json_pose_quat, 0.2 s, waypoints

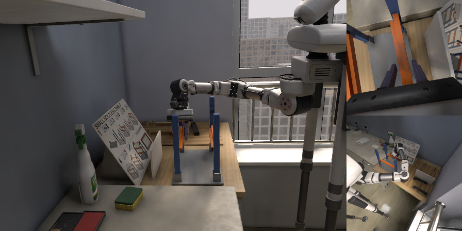R 717 51 138, -1 42 -91, 100 4 1, 39. Base. Camera 596 1189 579, 12 -95 -28, -99 -11 -5
{"arm": {"position": [0.717, 0.051, 0.138], "rotation": [0.154, -0.677, -0.703, -0.153], "gripper": 0.039}, "base": [0.000, 0.000, 0.000]}

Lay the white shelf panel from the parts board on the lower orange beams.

{"arm": {"position": [0.718, 0.051, 0.167], "rotation": [0.150, -0.682, -0.698, -0.157]}}
